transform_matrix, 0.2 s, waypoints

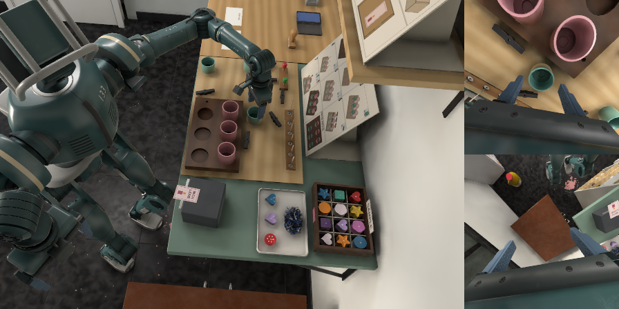R 356 -322 317, 0 0 -100, 0 100 0, 110. L 437 404 77, 0 0 -100, -76 65 0, 70. Base. Camera 719 -362 1031, -23 49 -84, 88 48 4
right matrix: -1.000 -0.003 -0.001 0.356 -0.003 1.000 0.000 -0.322 0.001 0.000 -1.000 0.317; gripper: 0.110
left matrix: -0.647 -0.763 -0.001 0.437 -0.763 0.647 0.001 0.404 0.001 0.001 -1.000 0.077; gripper: 0.070
base: 0.000 0.000 0.000

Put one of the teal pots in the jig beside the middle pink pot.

left matrix: -0.646 -0.763 -0.001 0.438 -0.763 0.646 0.001 0.404 0.000 0.001 -1.000 0.066
